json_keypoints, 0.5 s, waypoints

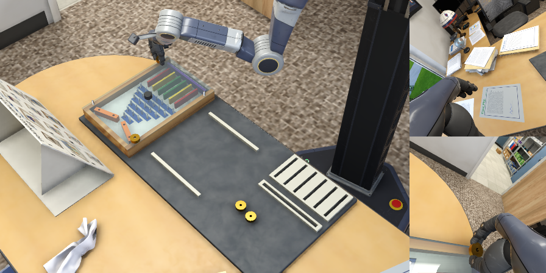R 230 -605 69, 0 0 -100, -55 -84 0, 17, tips 12 30 124, 24 59 125, 11 64 126, -10 43 56, -22 42 51. L 371 333 413, 0 0 -100, -100 0 0, 96, tips 15 12 123, 21 -106 124, 4 -106 125, -13 -107 122, -28 -104 102. Base. Camera 1179 297 1189, -52 -40 -76, -58 82 -4
{"right": {"points": [229.7, -604.3, 189.3, 240.2, -589.4, 69.3, 219.8, -620.4, 69.4], "thumb": [11.9, 29.6, 123.8], "index": [23.5, 59.5, 124.5], "middle": [10.7, 64.0, 125.9], "ring": [-10.3, 42.8, 55.9], "little": [-22.1, 42.3, 50.9]}, "left": {"points": [371.8, 333.0, 533.4, 313.4, 332.8, 413.6, 429.4, 332.9, 413.1], "thumb": [15.0, 12.0, 123.1], "index": [21.1, -105.6, 124.2], "middle": [4.0, -106.2, 125.3], "ring": [-12.5, -106.9, 121.5], "little": [-28.1, -104.4, 102.2]}, "base": [0.0, 0.0, 0.000]}

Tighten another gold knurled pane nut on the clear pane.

{"right": {"points": [229.0, -604.1, 189.8, 237.2, -597.4, 69.8, 220.6, -611.2, 69.8], "thumb": [25.4, 65.7, 107.2], "index": [21.1, 46.7, 119.4], "middle": [5.1, 38.6, 112.4], "ring": [-10.6, 42.4, 55.7], "little": [-21.6, 41.9, 51.1]}, "left": {"points": [371.3, 333.6, 533.4, 312.8, 333.2, 413.7, 428.8, 333.2, 413.2]}, "base": [-0.2, 0.0, 0.000]}
